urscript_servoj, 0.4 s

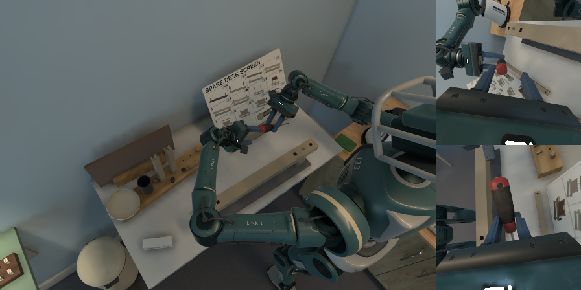R joints 51 13 -43 84 -103 94 140, 471 22 206, -17 59 -79, 98 9 -15, 29. L joints 79 58 -87 98 -44 59 22, 455 136 260, -7 -82 -57, -4 57 -82, 56. Torso joints 484. Base. Camera 22 588 1220, 42 -29 -86, -56 -83 0
servoj([0.8947, 0.2281, -0.7466, 1.4694, -1.7937, 1.6327, 2.4437]) # right
rq_move(189) # right
servoj([1.3817, 1.0175, -1.5115, 1.7083, -0.7693, 1.0270, 0.3859]) # left
rq_move(125) # left
set_torso([0.484])
set_base([0.000, 0.000, 0.0000])

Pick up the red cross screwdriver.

servoj([0.8952, 0.2279, -0.7467, 1.4697, -1.7935, 1.6333, 2.4446]) # right
rq_move(253) # right
servoj([1.3390, 0.9976, -1.5034, 1.7017, -0.7221, 0.9100, 0.4633]) # left
